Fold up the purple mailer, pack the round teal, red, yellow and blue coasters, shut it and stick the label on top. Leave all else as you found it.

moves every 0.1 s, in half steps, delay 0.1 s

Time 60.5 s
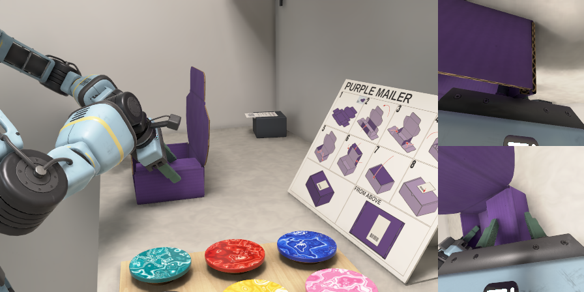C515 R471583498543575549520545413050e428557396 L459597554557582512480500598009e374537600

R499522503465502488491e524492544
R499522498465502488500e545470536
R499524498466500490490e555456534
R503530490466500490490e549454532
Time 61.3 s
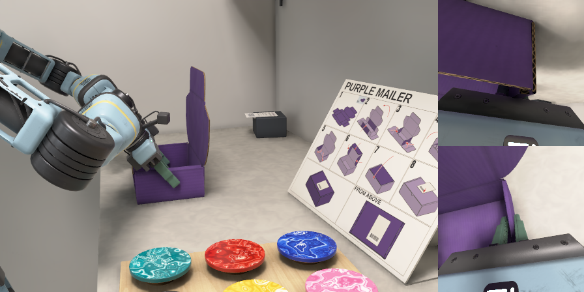C515 R472591496559580513522500402011e443545411 L459597554556582512480499598009e374536600

R503514492 L501504497499500498510
R504520494 L501500497499500498505
R502528495e504498499 L501498497501500497515
R502536495e504496500 L502496499
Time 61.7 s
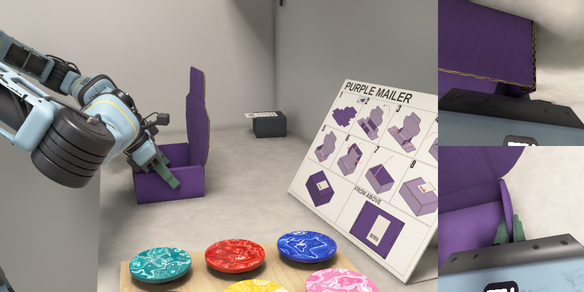C515 R472592495559580513521500402009e444544411 L459596554557581512480500598014e375536600

R502540495e502498499 L502496499
R503542497 L504496500499500498500
R503546497e499504498 L504498500
R503542497e499504496
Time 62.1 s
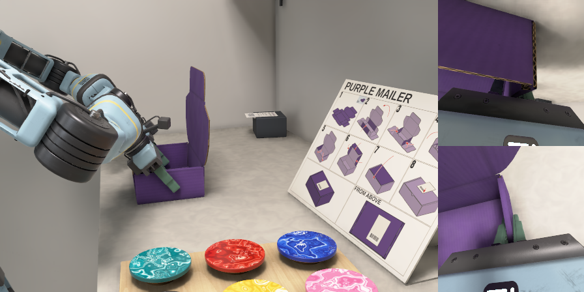C515 R472594495557581512521500402010e445543412 L459596554557581512480500598028e374536600

hold
R505538496
hold
hold
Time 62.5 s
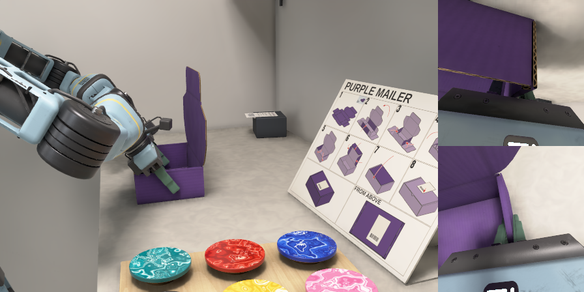C515 R471594495555583512521500402009e446542412 L459596554557581512480500598028e374536600

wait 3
L505498502
hold
L505500502
hold
hold
R506514498501498493519 L504458499500502500504
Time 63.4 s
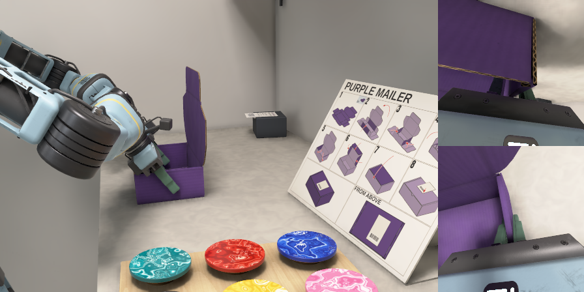C515 R471594495555583512521500402009e446542412 L459595554557581512480500598028e374536600

R506488498501498493523 L503418497500502500506e510460520
R507448497 L503410501500508500500
R503414497501494493511 L499426503500514500500
R496422491499488496500 L496448510500522500500
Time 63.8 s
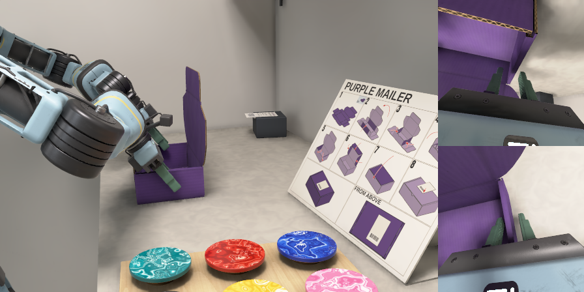C515 R472587495557581513522500402038e448539410 L460580554558581509484500599034e375528605

R495444483494484500508 L496464517500528500504
R495468476492476501500 L497474520500534500500
R493484471490470502508 L497480520500536500500
R488494466488466503500e504466451 L496482521498536501500
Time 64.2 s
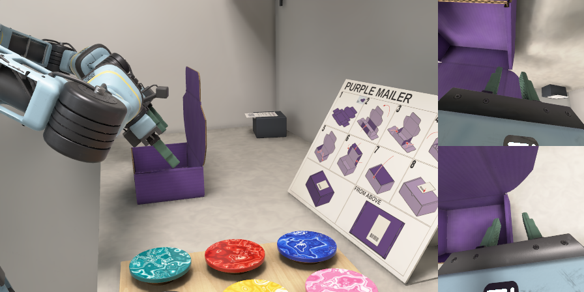C515 R471576491555582517537495407053e450532403 L459571557559581496507500600038e369520611

R488496464486464503508 L496482521498536501500
R490496465488466503500 L496480521500536500500
R490498465488466503508 L496482521500536500504
R491496467488466503500 L496480523500536500500
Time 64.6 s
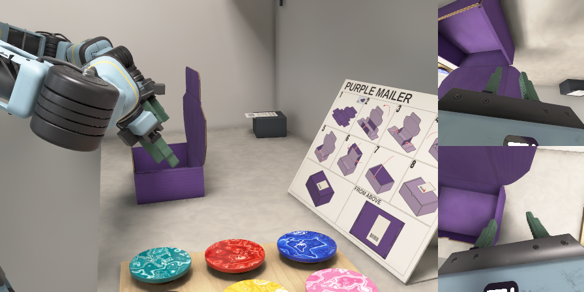C515 R468574483548585523560487421069e450525392 L458566562556580480533500594039e363514615

R490496465487466505507 L496480523500536500500
R490496463487466505500 L497480520500536500500
R491498462488464503504 L500478522500536500500
R496502458488466503500 L504478520500536500500e507486501
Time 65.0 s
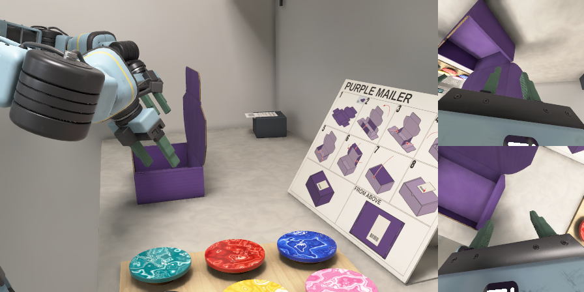C515 R467573476541588526577483438078e448520385 L458562566550580467555500584042e361511617

R499504455488466503503 L510476520500538500503e516488498
R501506450488466503500 L518472519500538500500
R504508447488466503503 L522470517500536500500
R504510445488466503500 L525470518500536500500
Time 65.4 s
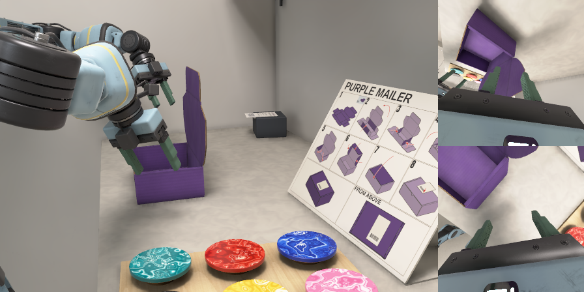C515 R466573465531591527591479465088e443513372 L460555571538580453578500563045e367508615

R504510447488466503503 L525470520500536500500
R506508446488464503500 L525470520499536498500
R506508446486464503500 L525470518499536498500
R504510445486466503500 L525470518500536500500
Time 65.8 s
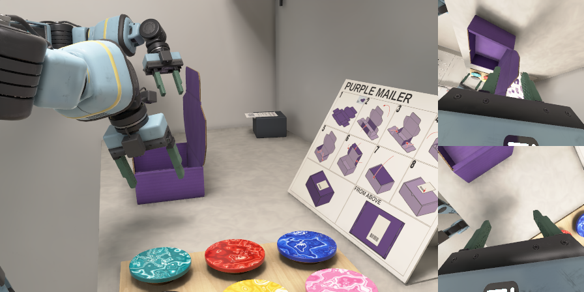C515 R467575454523594526597479489091e438510365 L465548575526579445591500542045e375508612

R504510445488466503505e479478474 L524472516500534500500
R506508444488464503500 L514484509500520500500
R506508446488466503503
R502510445486466503500 L501502502
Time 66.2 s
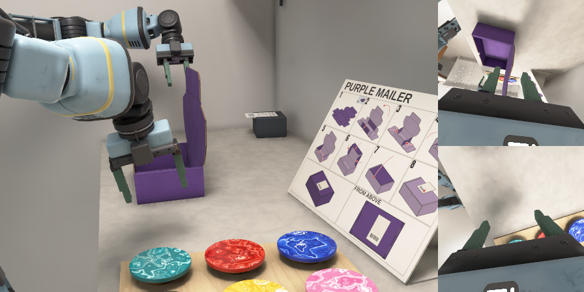C515 R468577442515596522597481517096e434505359 L470542578513579439598500520045e386504605

R502508445486466503503 L501500502500500500500
R504508447488464503500
R506510446488464503503 L500502500
R506510444488466503500
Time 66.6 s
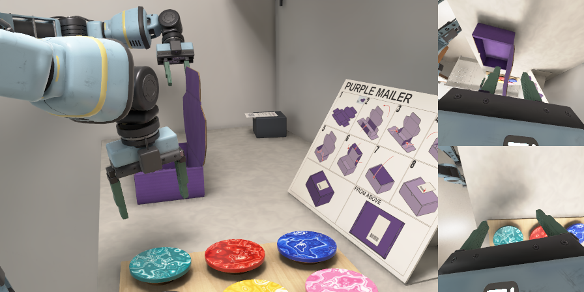C515 R469579429507599515587487547105e429503355 L470542578513579439598500520045e387504604

R504508445487466501500
R504508445487466501500
R504508447486464503505
R504508447486464503500
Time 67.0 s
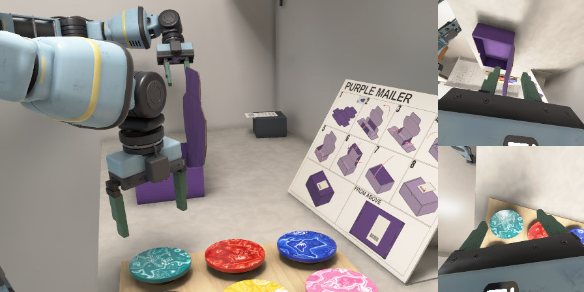C515 R470581417502600507572493569110e425502352 L470543578513579440598500520045e387505604

R506508450488468503500
R503506469492480501500
R500502489
R499500498
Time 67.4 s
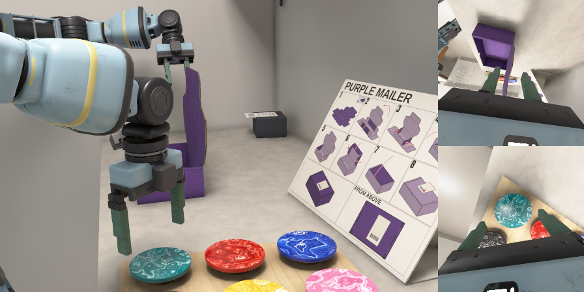C515 R471582408500600500558500582110e424502351 L470543578513579440598500520045e387505604

hold
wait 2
L499500498
L497502497
hold
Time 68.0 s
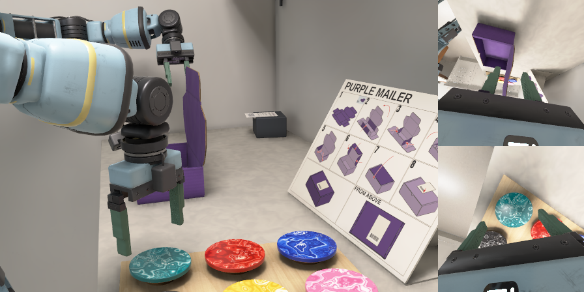C515 R471582408500600500558500582110e424502351 L470543578513579440598500520045e386505605

L498500501
hold
hold
R507530501
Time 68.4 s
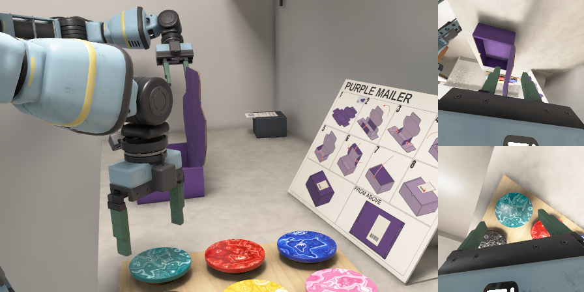C515 R471582408500600500558500582110e424502351 L469543578513579440598500520045e386505605

R514560503
R510564504
R505546502
R500526500
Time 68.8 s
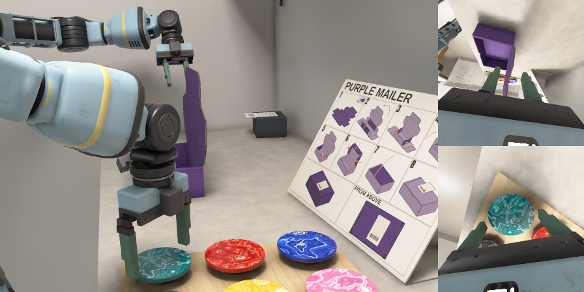C515 R473594409500600500558500582110e428506355 L470543578513579440598500520045e386505605

hold
hold
R500500500500500500482
hold
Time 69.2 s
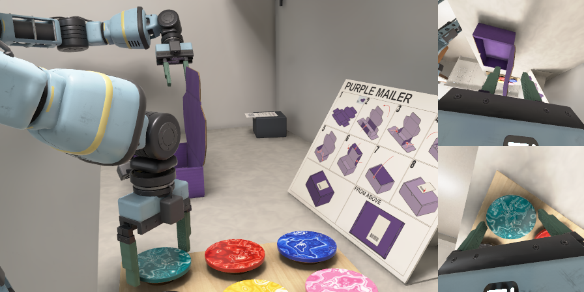C515 R473595409500600500558500581107e428506355 L469543578513579440598500520045e386505605

hold
hold
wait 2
R499466513500500500504e502484499
R499434529
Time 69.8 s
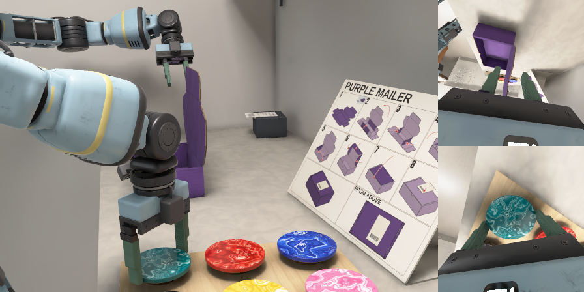C515 R472594409500600500558500581099e428505355 L469543578513579440598500520045e386505605

R499434550
R494456571
R495468590500498500500
R495478601
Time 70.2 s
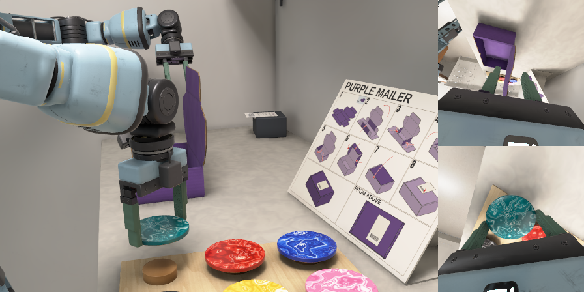C515 R472582422500600500558500582099e434504360 L469543578513579440598500520045e386505605

R494482604
R494482604501498502500e556506570
R494482604e554504575
R494484604502498499500e549506579
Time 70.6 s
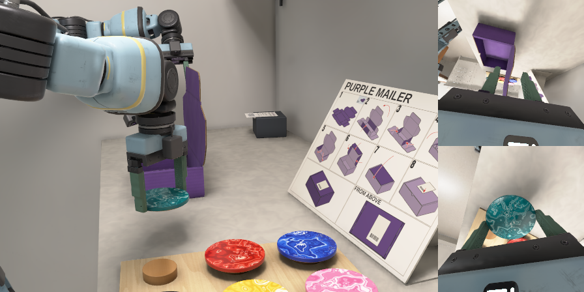C515 R471578441500600500557500582099e444506371 L469543578513579440598500520045e386505605

R494484604
R492482604502498499500
R490486603500498500500
R488492604500498500500
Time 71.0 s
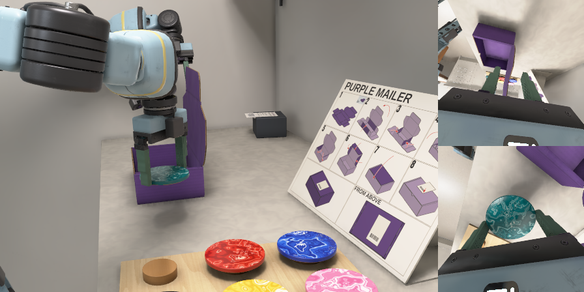C515 R469574467500600501556499583099e456508394 L469543578513579440598500520045e386505605

R483498602
R479502603
R476506602500498500500
R476508602
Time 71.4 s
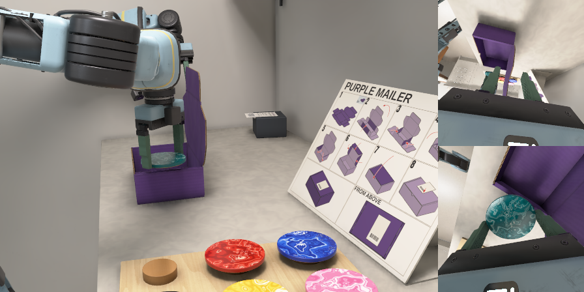C515 R466574490500600500555500583099e459511416 L469543578513579440598500520045e386505605

R476508602502498499500e497502600
R476506602
R477506600
R478506595500498500500
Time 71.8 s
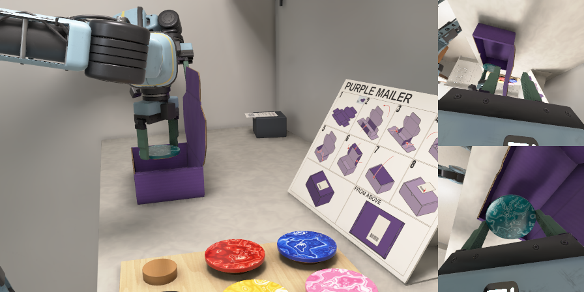C515 R461575509500600500554500584099e458511432 L469543578513579440598500520045e386505605

R485504560
hold
hold
hold
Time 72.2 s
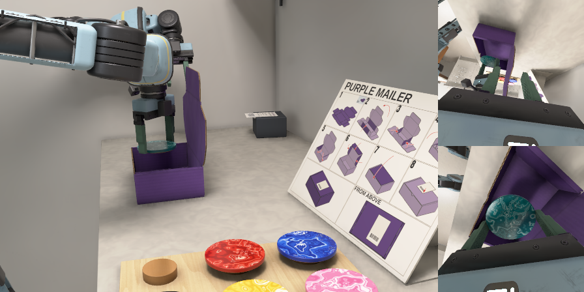C515 R458576523500600500553500585099e455512446 L469543578513579440598500520045e386505605

hold
hold
R506540504
R510580504500502500500
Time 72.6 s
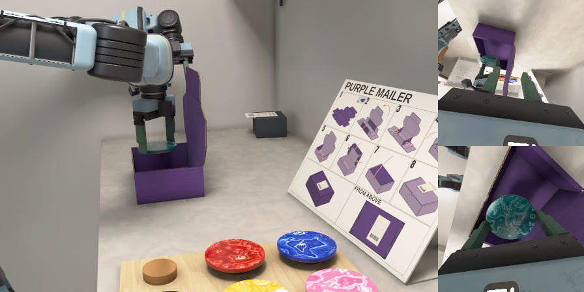C515 R458576523500600500553500585099e455512445 L469543578513579440598500520045e386505605

R507596501
R503588501
R500566500
R499542498499500498510
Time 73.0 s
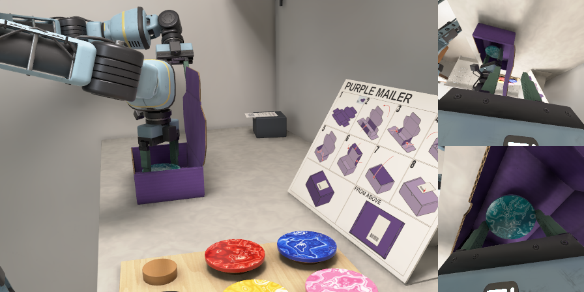C515 R459597523499600500554500584099e451523449 L470543578513579440598500520045e386505605

R500518500
hold
hold
hold
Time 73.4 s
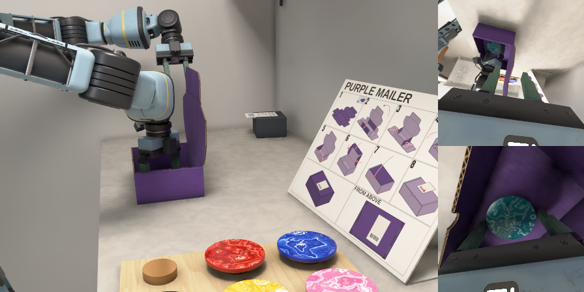C515 R459600523500600500554500584109e450524449 L469543578513579440598500520045e386505605

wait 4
R502498499
hold
hold
hold
R498458501
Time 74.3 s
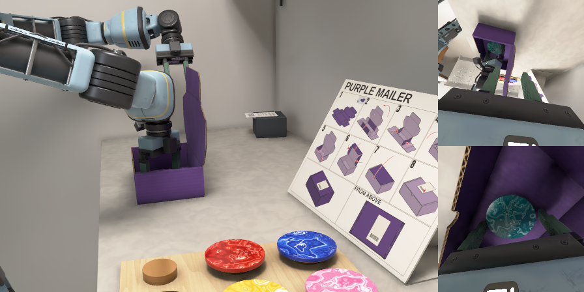C515 R460600523500600500554500584109e450524449 L469543578513579440598500520045e386505605

R500416500
R504402494
R504416483501500502500
R507434465
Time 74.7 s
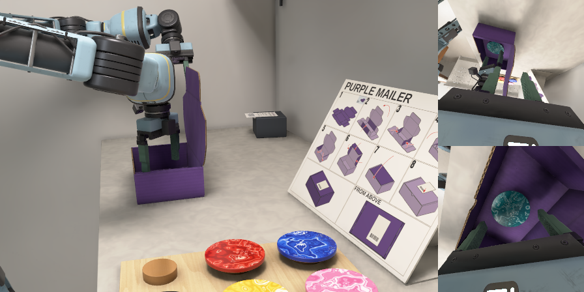C515 R460586522501600500554500584109e454517447 L469543578513579440598500520045e386505605

R512452444
R517472424
R520486410500502500500
R522492405
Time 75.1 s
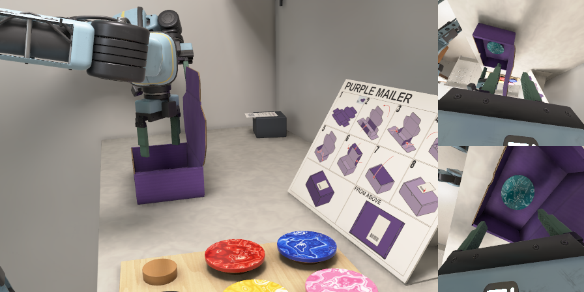C515 R462575511500600500554500584109e458511434 L469543578513579439598500520045e386505605

R523494402
R523496402498502501500
R523496402
R526498403
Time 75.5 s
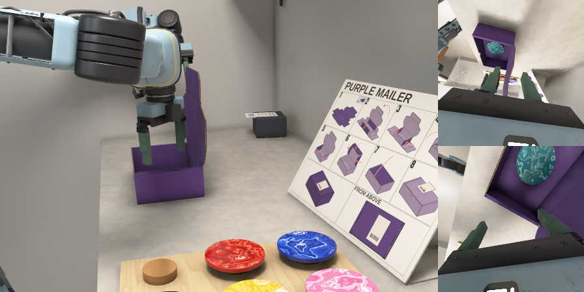C515 R468573487501600500555499583109e459509408 L469543578513579440598500520045e386505605

R531500406
R538506407
R543510409500502500500
R546512410
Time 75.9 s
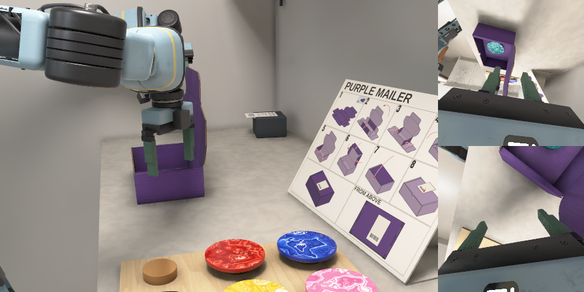C515 R474573469500600500555500583109e456508394 L469543578513579440598500520045e386505605

R549512412498502501500
R549512413498502501500
R549512413
R549512412
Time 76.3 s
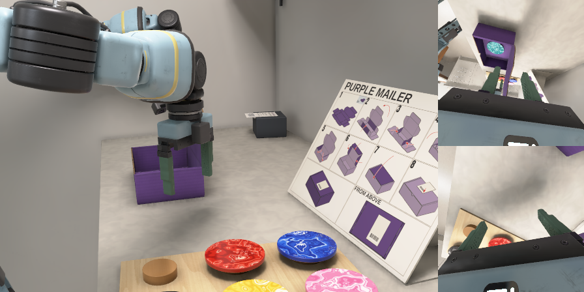C515 R484576449500600500557500582109e450507381 L469543578513579440598500520045e386505605

R549512412500502500500
R549512412e481492469
R549514413e484492476
R549512413499502498500e486496480
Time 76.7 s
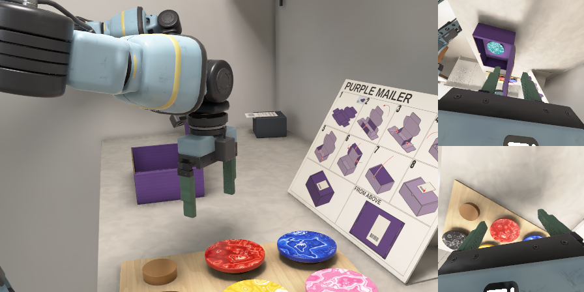C515 R495579430499600500557500582109e445506373 L469543578513579440598500520045e386505605

R545512419
R527508448
R509502484
hold
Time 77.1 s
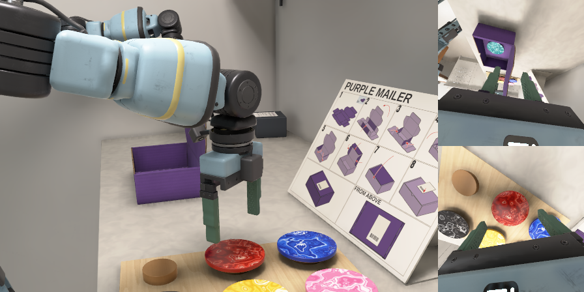C515 R504581414500600500558500581109e443506370 L469543578513579440598500520045e386505605

hold
hold
hold
R496532501
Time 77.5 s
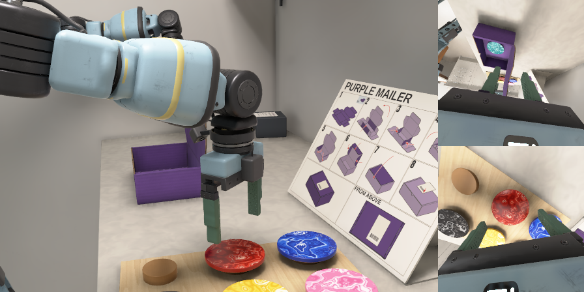C515 R504581414500600500558500581109e443506370 L469543578513579440598500520045e386505605

R494562502
R496566500
R500548500
R500528500
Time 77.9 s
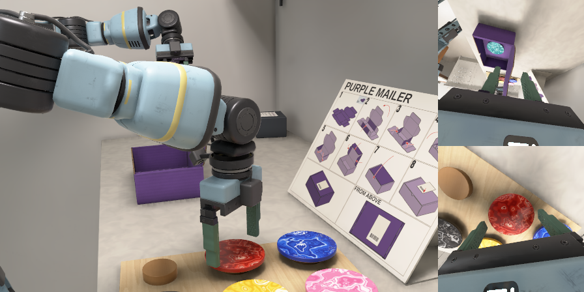C515 R503594414500600500558500581109e444511372 L470543578513579440598500520045e386505605

hold
hold
R499500498500500500483
hold
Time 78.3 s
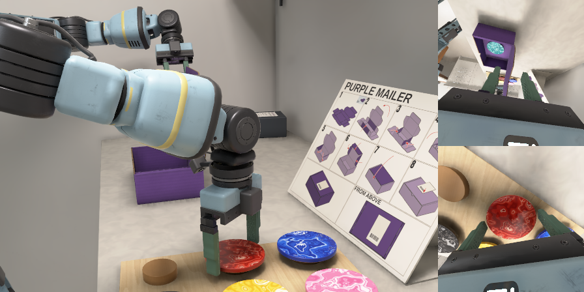C515 R503595414500600500558500581106e444511372 L469543578513579440598500520045e386505605

R500500500
hold
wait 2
R494464513
R487432527
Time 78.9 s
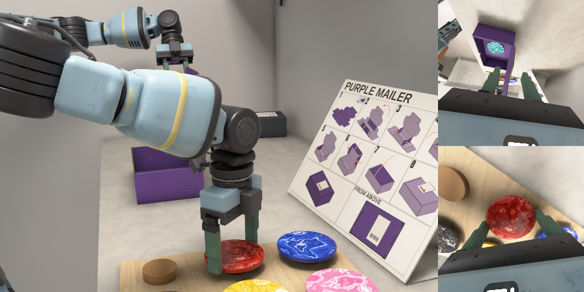C515 R502594414500600500558500581098e443510372 L469543578513579440598500520045e386505605

R476434546
R461456565
R455470582501498502500
R452478590e519494527
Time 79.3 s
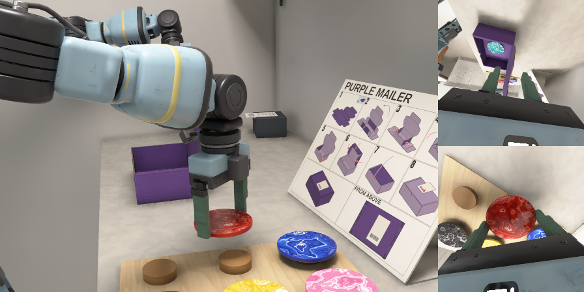C515 R496581426500600500558500581098e444507372 L469543578513579440598500520045e386505605

R450482595e524494533
R447484594500498500500
R447484593
R449482594
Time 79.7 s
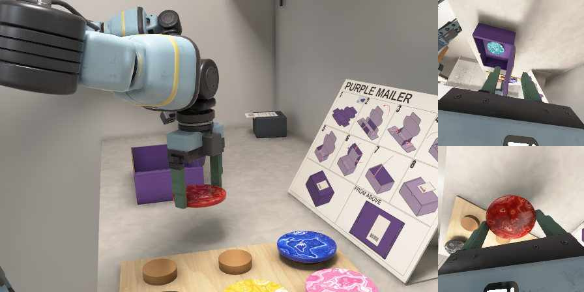C515 R486578444500600500557500582098e449507378 L469543578512579440598500520045e386505605

R450484595501498502500
R450484595
R453486597500498500500
R457492597e524500581
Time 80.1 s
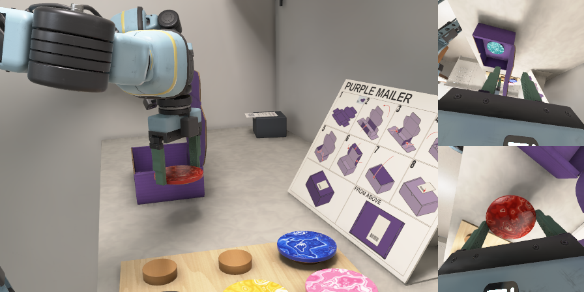C515 R474574467500600500556500583098e456508395 L469543578513579440598500520045e386505605

R465498600
R470500603503498501500
R473506604
R477506604500498500500
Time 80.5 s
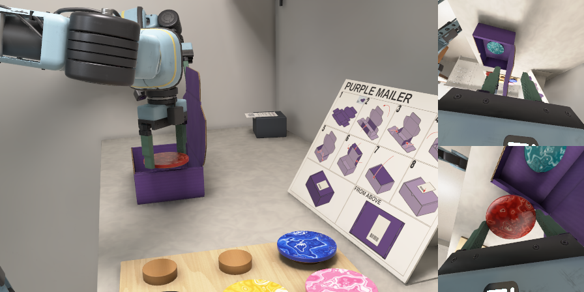C515 R467574489499600500555500583098e459510415 L469543578513579440598500520045e386505605

R477506604
R476508607
R477508604502498499500
R479506597
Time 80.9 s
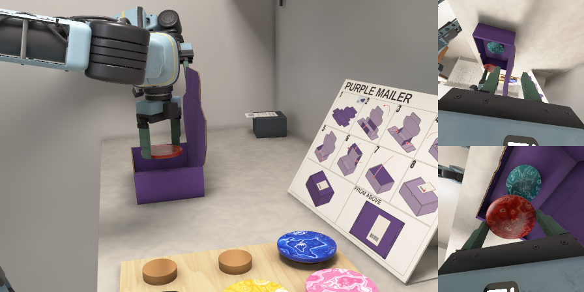C515 R462575510499600500555501584098e458512433 L469543578513579440598500520045e386505605

R485504560
hold
hold
hold
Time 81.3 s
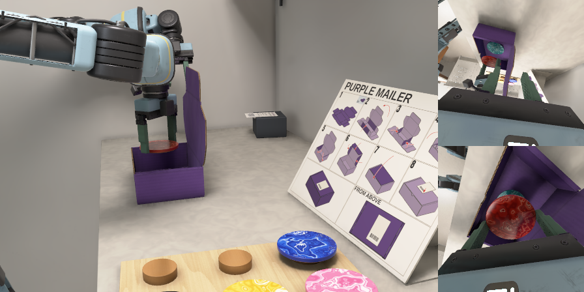C515 R459576523500600500554500584098e455512446 L469543578513579440598500520045e386505605

hold
hold
R500538500
R502576499497498499500
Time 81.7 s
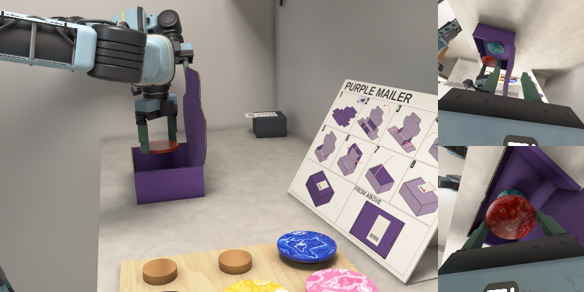C515 R459577523500600501554500584098e454514446 L469543578513579440598500520045e386505605

R502590499
R501576502
R500558500
R499538498502500499511
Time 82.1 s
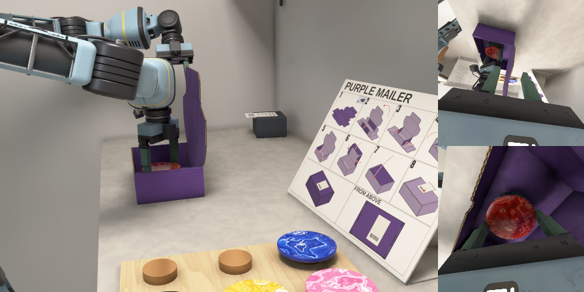C515 R459595523500600499553501585098e451522449 L469543578513579440598500520045e386505605

R500518500
hold
hold
hold
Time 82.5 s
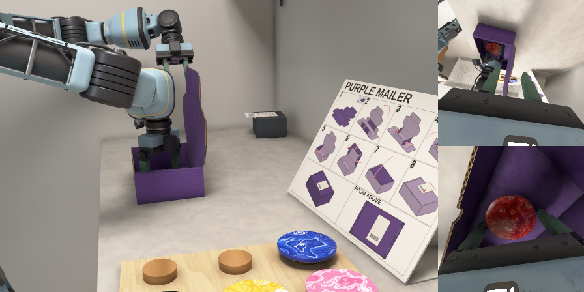C515 R459598523500600500553500585109e451523449 L469543578513579440598500520045e386505605

hold
R500454500
R501412497
R506404487
R506422472
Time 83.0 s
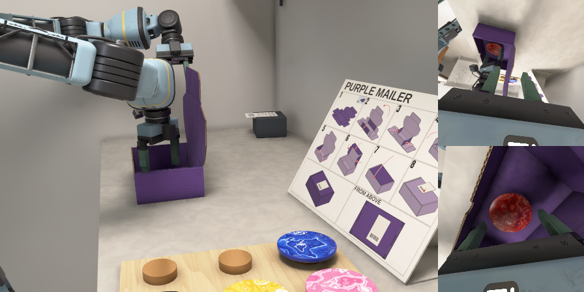C515 R460586523500600500553500585109e454516446 L469543578513579440598500520045e386505605

R512442450498502501500
R517462429
R521480412
R521490401
